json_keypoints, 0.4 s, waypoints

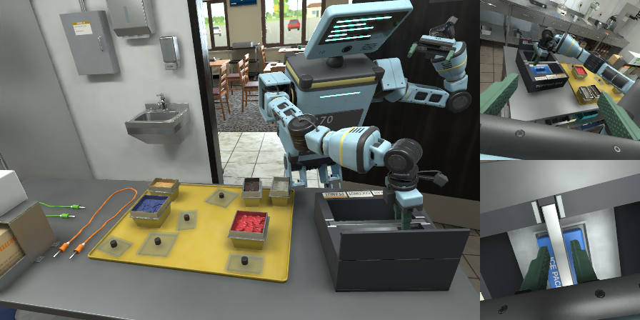R 650 -54 116, 3 17 -99, 98 -21 0, 30. L 235 286 480, 61 -73 -30, -72 -67 19, 110. Base. Camera 1200 -570 653, -89 12 -44, 17 98 -7
{"right": {"points": [646.1, -73.7, 234.5, 625.9, -48.3, 116.3, 674.6, -58.9, 116.2]}, "left": {"points": [162.2, 374.1, 516.7, 188.5, 242.3, 492.8, 281.6, 329.5, 467.9]}, "base": [0.0, 0.0, 0.000]}

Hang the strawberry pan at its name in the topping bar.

{"right": {"points": [645.4, -74.5, 245.3, 625.1, -48.9, 127.1, 674.2, -59.7, 127.1]}, "left": {"points": [162.0, 373.6, 517.8, 188.4, 241.9, 494.0, 281.4, 329.3, 468.9]}, "base": [-0.3, -0.4, 0.000]}
